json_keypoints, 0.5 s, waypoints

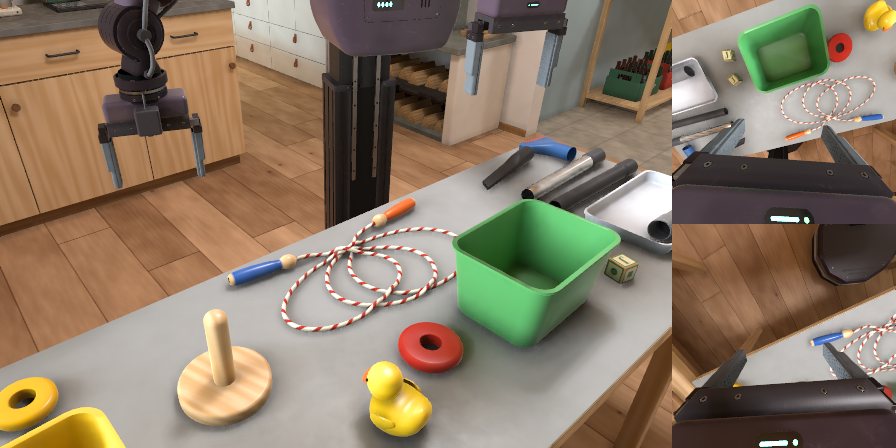R 371 -499 189, 0 0 -100, 0 100 0, 110. L 501 2 319, 0 0 -100, 0 -100 0, 110. Camera 1142 -465 543, -81 26 -52, 31 95 0
{"right": {"points": [371.4, -499.0, 309.0, 371.2, -563.7, 188.8, 371.0, -433.7, 189.1]}, "left": {"points": [500.7, 1.8, 439.4, 500.5, -63.2, 319.3, 500.6, 66.8, 319.4]}}

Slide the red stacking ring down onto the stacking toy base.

{"right": {"points": [371.3, -501.9, 307.6, 375.7, -565.9, 187.1, 370.3, -436.0, 188.0]}, "left": {"points": [500.5, 2.1, 439.8, 500.3, -62.8, 319.8, 500.4, 67.2, 319.9]}}
